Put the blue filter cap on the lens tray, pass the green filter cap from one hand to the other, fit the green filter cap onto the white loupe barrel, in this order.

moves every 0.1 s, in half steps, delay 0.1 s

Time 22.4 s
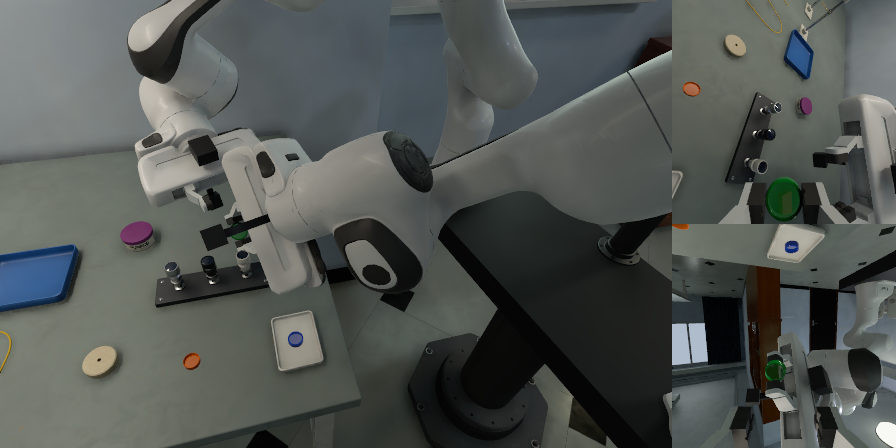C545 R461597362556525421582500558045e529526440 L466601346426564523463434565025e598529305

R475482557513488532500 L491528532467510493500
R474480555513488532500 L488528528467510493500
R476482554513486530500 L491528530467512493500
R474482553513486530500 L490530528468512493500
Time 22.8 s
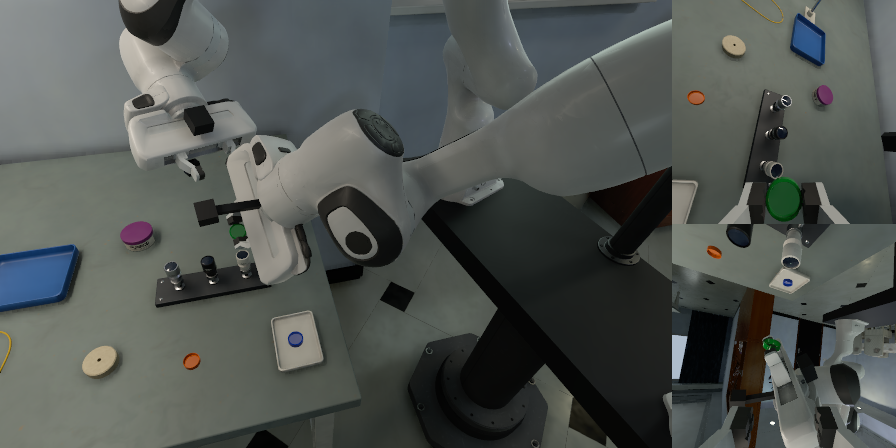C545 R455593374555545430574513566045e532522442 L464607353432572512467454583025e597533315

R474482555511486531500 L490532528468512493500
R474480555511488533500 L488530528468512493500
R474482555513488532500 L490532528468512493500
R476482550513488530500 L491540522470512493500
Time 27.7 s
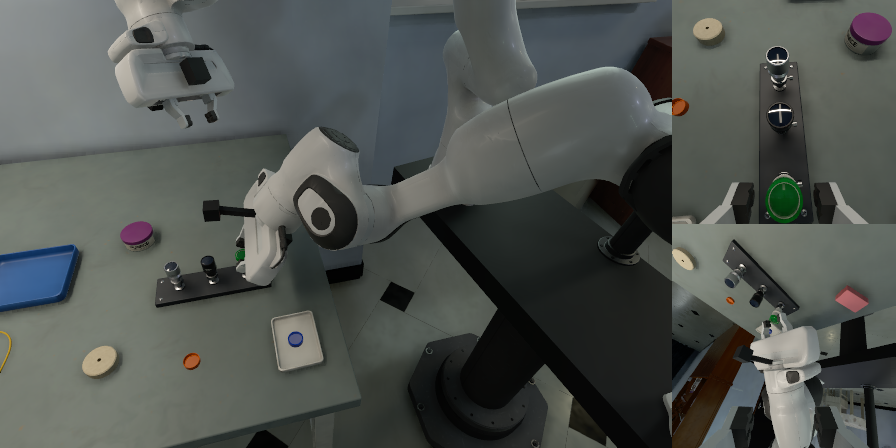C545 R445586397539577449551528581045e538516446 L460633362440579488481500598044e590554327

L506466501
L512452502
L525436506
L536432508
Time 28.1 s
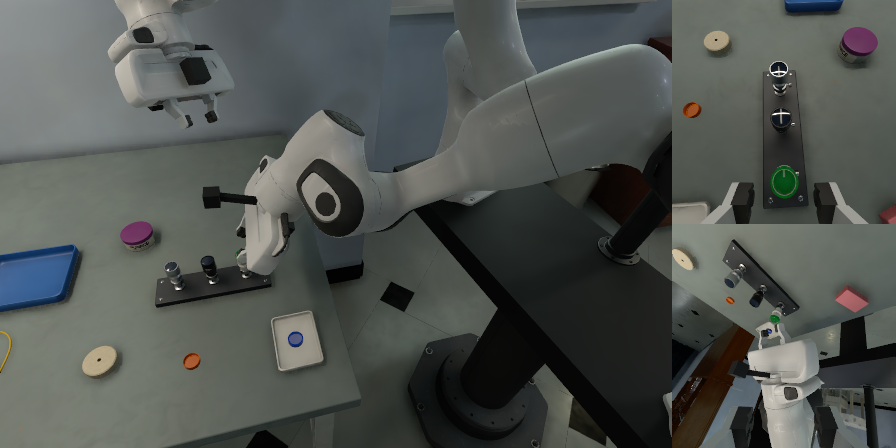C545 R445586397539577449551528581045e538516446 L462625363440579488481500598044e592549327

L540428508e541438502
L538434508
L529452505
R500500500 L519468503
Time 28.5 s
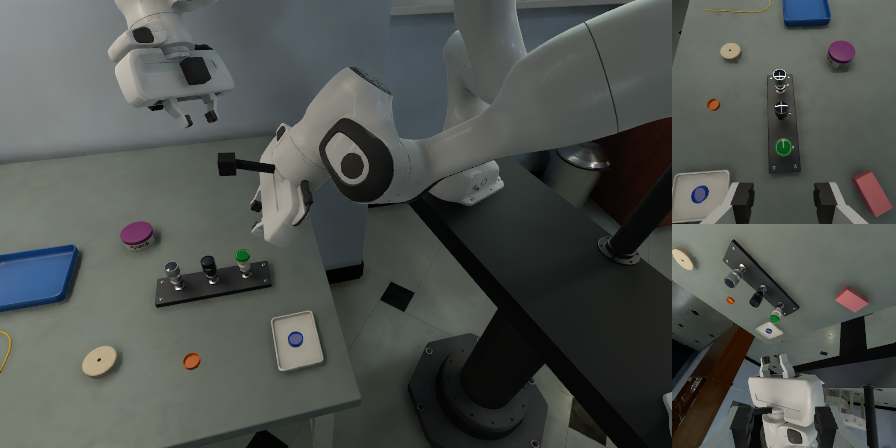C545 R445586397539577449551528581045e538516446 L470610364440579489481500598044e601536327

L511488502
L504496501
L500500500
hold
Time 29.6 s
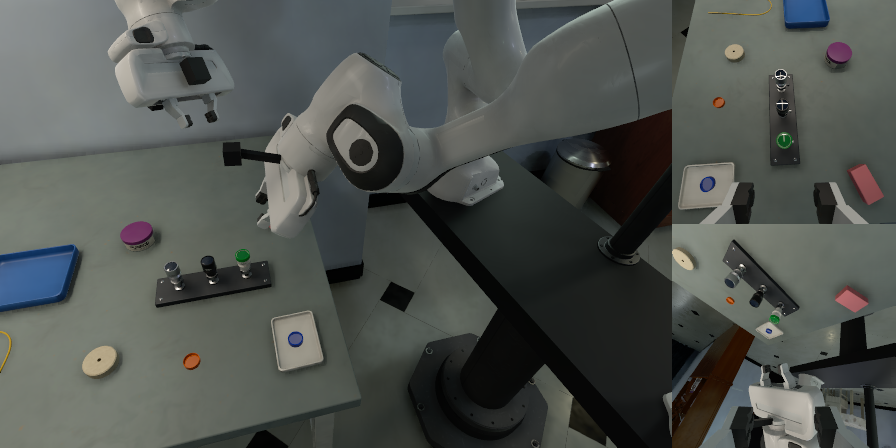C545 R445586397539577449551528581045e538516446 L472607364440579488481500598044e603532326

done
